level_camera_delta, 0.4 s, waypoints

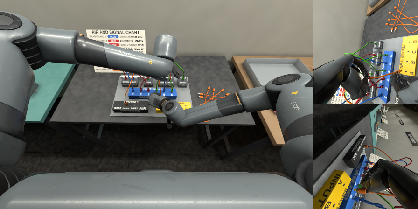R 10 587 411, 22 67 71, -96 0 29, 0, tips 15 46 123, 24 51 125, 6 49 126, -13 48 121. L 3 429 455, -46 88 9, -50 -18 -84, 0, tips 18 -38 108, 24 -52 109, 6 -45 63, -14 -43 56. Base. Head 0 57. Camera 714, 0 84 54, 100 0 0

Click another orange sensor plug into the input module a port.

R500485444499500501518t501480501i501517500m500517500r498519500 L500500499500500500501t500494497i499505497m500500501r500500500 B500500500
